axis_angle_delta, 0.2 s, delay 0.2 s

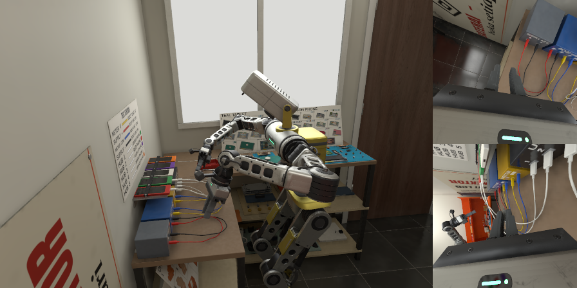R 475 -135 132, 36 86 -35, 17 -43 -89, 7. L 447 370 205, 43 6 -90, 14 -99 0, 21. Base. Camera 448 1152 740, -6 -94 -34, -99 8 -6

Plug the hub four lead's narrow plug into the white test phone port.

right position: 2.1 2.0 1.4; rotation: 0.75 0.21 -0.62 17.0; gripper: 0.0
left position: 0.0 0.0 0.0
